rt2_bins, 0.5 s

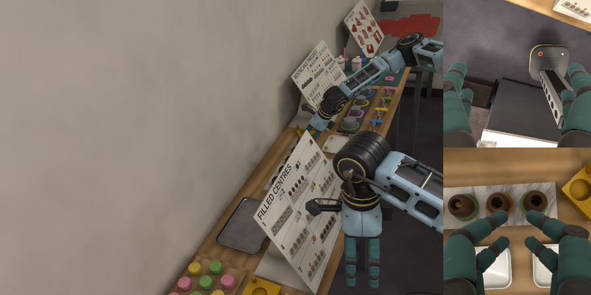R 540 -409 944, 48 -17 -86, -33 -94 0, 20, tips 19 -18 131, 19 18 131, -19 18 131, -19 -18 131. L 394 380 1225, 0 0 -100, 0 -100 0, 112, tips 19 66 131, 19 -66 131, -19 -66 131, -19 66 131. Base. Camera 427 865 1823, 30 -77 -56, -95 -23 -19

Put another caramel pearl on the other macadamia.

0 99 104 104 129 128 109 210 128 128 128 128 128 128 128 128 128 128 128 128 128 128 128 128 128 128 0 128 128 128 128 128 128 128 128 128 128 128 128 128 128 128
